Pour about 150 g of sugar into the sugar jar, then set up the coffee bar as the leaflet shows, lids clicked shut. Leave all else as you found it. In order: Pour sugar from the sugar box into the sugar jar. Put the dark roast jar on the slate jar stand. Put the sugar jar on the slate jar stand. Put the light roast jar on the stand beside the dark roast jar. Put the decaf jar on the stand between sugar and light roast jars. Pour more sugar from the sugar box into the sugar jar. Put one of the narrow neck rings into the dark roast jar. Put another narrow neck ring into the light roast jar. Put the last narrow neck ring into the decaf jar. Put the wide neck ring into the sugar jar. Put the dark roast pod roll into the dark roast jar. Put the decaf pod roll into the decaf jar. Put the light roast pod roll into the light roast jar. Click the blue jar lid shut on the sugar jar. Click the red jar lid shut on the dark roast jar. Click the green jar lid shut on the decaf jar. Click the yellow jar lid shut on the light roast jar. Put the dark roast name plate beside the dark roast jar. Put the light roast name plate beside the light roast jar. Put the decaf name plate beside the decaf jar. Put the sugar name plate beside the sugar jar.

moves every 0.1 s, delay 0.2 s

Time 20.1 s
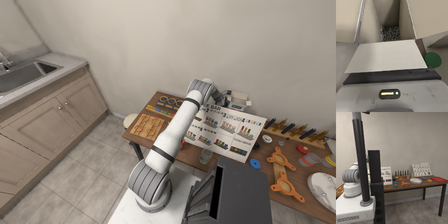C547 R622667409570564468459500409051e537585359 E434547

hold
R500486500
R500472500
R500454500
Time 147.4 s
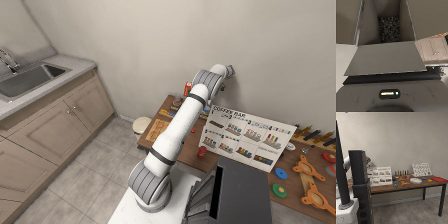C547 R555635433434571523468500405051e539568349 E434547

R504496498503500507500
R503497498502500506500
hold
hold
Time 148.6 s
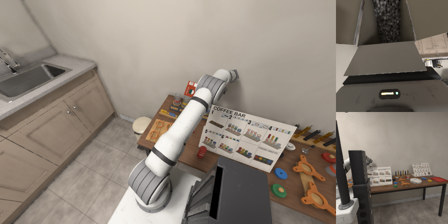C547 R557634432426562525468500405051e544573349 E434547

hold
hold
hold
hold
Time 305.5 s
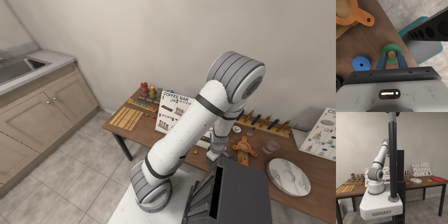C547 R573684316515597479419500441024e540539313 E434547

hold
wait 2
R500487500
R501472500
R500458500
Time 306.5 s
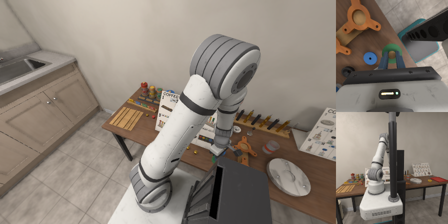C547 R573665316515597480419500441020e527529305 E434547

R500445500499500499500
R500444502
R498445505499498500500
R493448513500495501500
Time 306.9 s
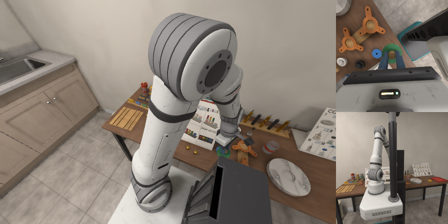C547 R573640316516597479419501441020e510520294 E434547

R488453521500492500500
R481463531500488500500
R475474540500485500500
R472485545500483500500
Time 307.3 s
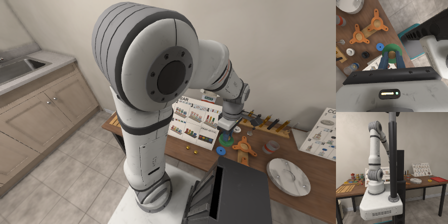C547 R569621321517597481424501436020e496517286 E434547

R471493547500482501500
R471496548500482501500
R470497549500482500500
R469497549501481500500
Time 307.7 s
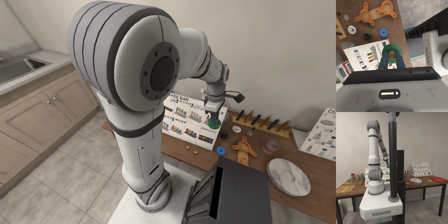C547 R556613342522597485444500417020e491516285 E434547

R469497549501481501500
R470497549500482501500
R470498549500482500500
R470498548501481500500
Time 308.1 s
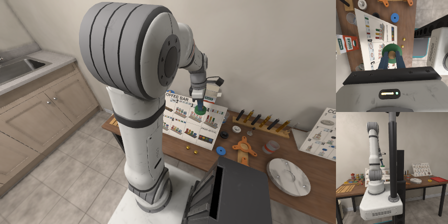C547 R545611360525597491466500406020e492517290 E434547

R470497548501481500500
R470497549500482500500
R469498550500482501500
R469498549501481501500
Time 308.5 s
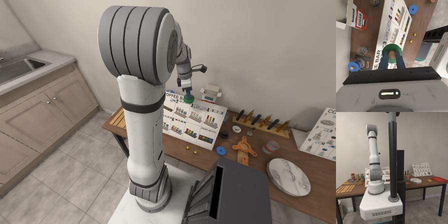C547 R530609383526596499496500400020e492518300 E434547

R469497548501481500500
R469497549501482500500
R469498549500482500500
R470497549500481500500
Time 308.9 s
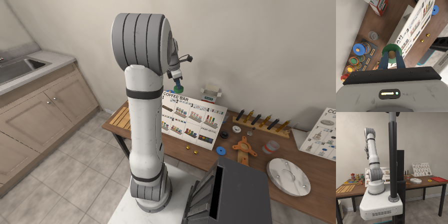C547 R519607401525597505520500402020e491522312 E434547

R469497549501481500500
R469497548501482500500
R469498548501482500500
R470501549501482500500
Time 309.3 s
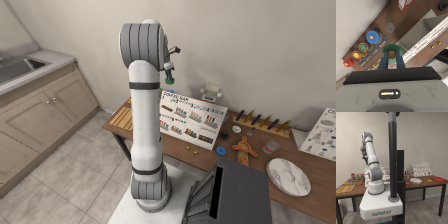C547 R503605425523597512549499413020e488528326 E434547

R471506548501483500500
R474516546500485500500
R479527543500487500500
R486538538501491501500
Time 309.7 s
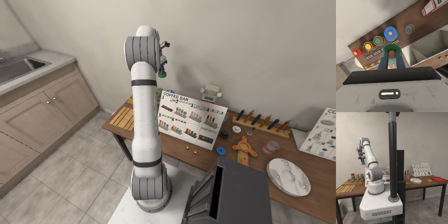C547 R491606445519597518569499428020e484538341 E434547

R492545531501495501500
R497549525501497500500
R499552521
R500549517
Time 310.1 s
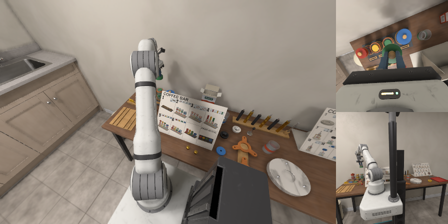C547 R485623460516597519578500437020e481552356 E434547

R501542514
R501532509
R500522504
R500511501
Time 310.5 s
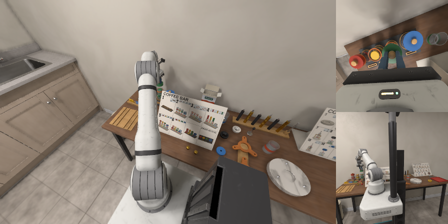C547 R485643467516597520578500437020e481565365 E434547

hold
hold
hold
hold
R500502500
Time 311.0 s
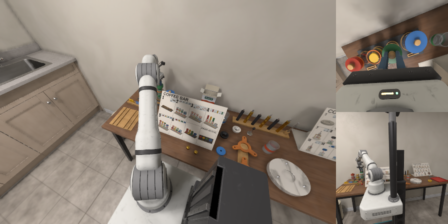C547 R485647468516597520578500437020e481568367 E434547

R500505500
R500506500
R500505500
R500504500
R500504500
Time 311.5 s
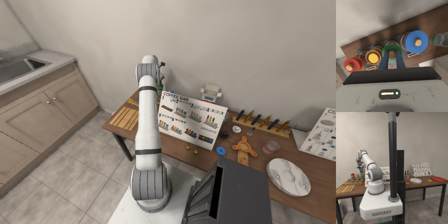C547 R485649468516597520578500437020e481569367 E434547

R500504500
R500503500
R500503500
R500503500
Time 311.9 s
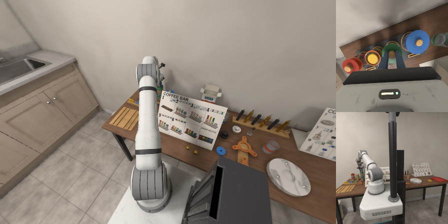C547 R485650468516597520578500437020e481569367 E434547

R500504500
R500505500
R500508500
R500510500
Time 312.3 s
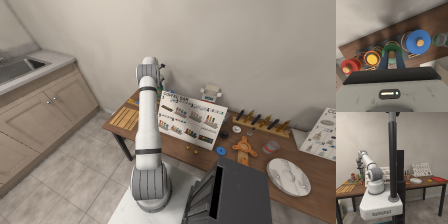C547 R485652468516597520578500437020e481570368 E434547

R501511499
R501510499
hold
R500510499
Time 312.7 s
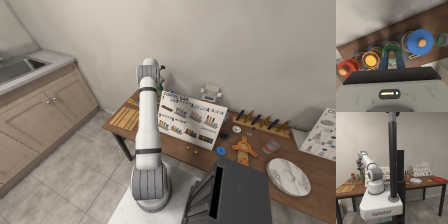C547 R485655469516596521578500438020e481571368 E434547

hold
hold
R501505499
R501501499
R500497500
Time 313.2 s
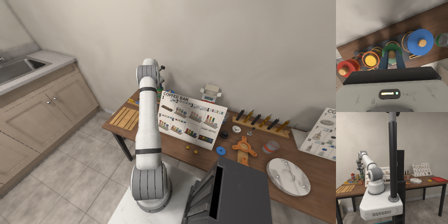C547 R485655469517596521578500438020e480571369 E434547

R500494499
R500493500
hold
hold
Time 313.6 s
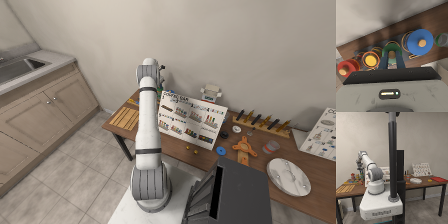C547 R485654468516597520578500437020e481571368 E434547

hold
R500499499
R500502499
R500504499499500500512
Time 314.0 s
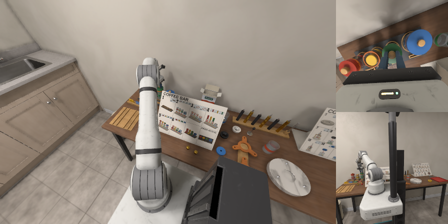C547 R485654468516597520578500437020e481571368 E434547

R500503499
hold
hold
hold
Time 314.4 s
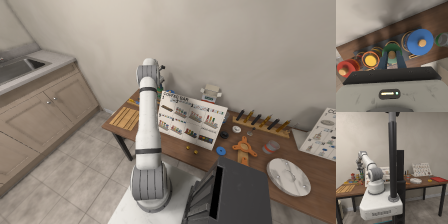C547 R485655468516597520578500437028e481571368 E434547

hold
R500489500
R500477501
R500464501
R500457500
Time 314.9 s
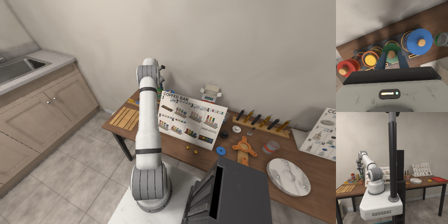C547 R485653468516597519578499437032e481571368 E434547

R500457500
R500463500
R500473500
R500480501
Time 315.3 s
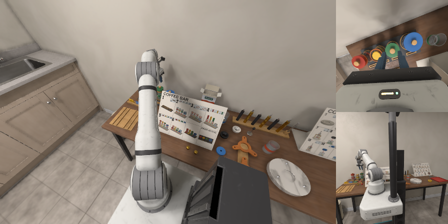C547 R485636468516597520578500437032e481566366 E434547

R500489500
hold
hold
hold
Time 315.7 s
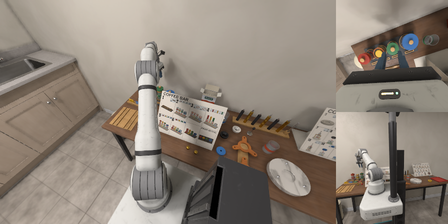C547 R485627468516597519578500437032e481565365 E434547

B499500500
B495500500
B488500500
B482500500
B477500500
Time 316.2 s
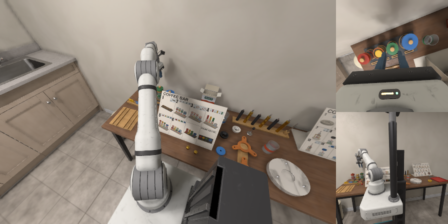C547 R485628468516597519578499437032e481565364 E434547

B471500500
B465500500
B460500499
B456500499
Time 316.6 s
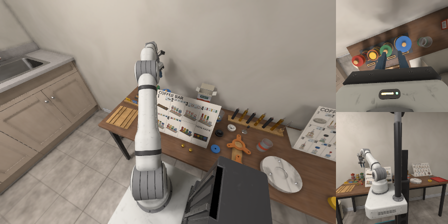C547 R485628468516597519578499437032e481565364 E434547

B452500499
B448500499
B444500499
B442500499
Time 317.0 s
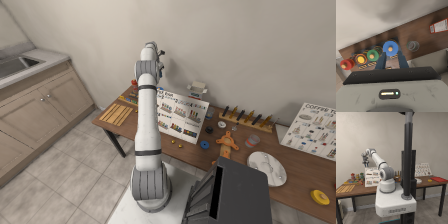C547 R485628468516597519578499437032e481565364 E434547

B440500499
B439500498
B438500498
B438501498
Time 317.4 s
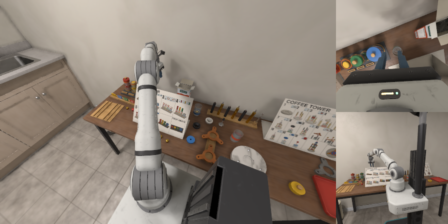C547 R485628468516597519578499437032e481565365 E434547

B438501498
B440501498
B442501498
B444501498
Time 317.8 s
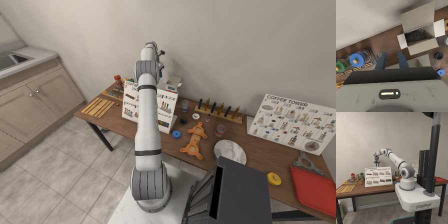C547 R485628468516597519578499437032e481565365 E434547

B447501499
B451500499
B455500500
B460500500
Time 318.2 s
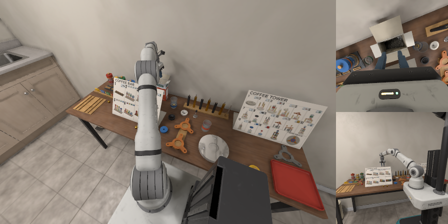C547 R485627468516597519578500437032e481565365 E434547

B465500500
B470500500
B475500500
B481500500
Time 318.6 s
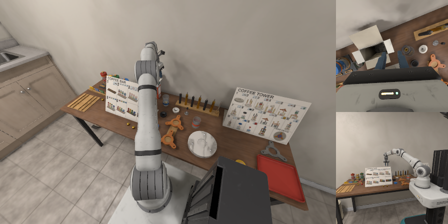C547 R485627468516597519578500437032e481565365 E434547

B488500500
B494500500
hold
hold
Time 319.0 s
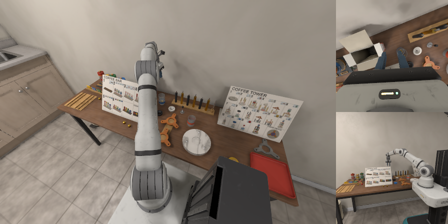C547 R485627468516597519578500437032e480565365 E434547

R505496493500502500500
R512494484500505500506
R522498472500508500500
R528507463500511501500
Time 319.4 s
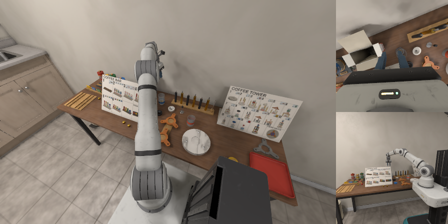C547 R485627467517597519577499437032e481563363 E434547

R532511458500512501500
R533511456500513500500
R532512457500513499500
R532512457499513500500
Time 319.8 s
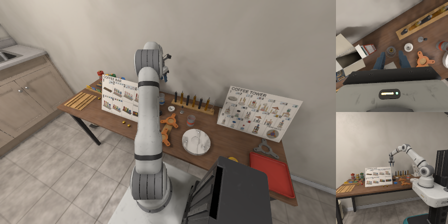C547 R495629455518597517569500427038e486549353 E434547

R533512457499513500500
R532512457500513500500
R532512457500512500500
R532512457499512500500
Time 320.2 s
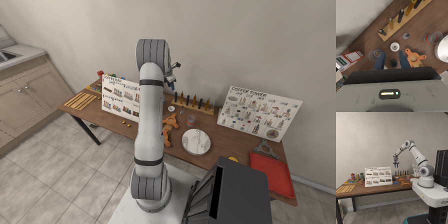C547 R511635434522597513551500414038e491539343 E434547

R532512457499513500500
R532512458500513500500
R532512457500513500500
R532512457499513500500
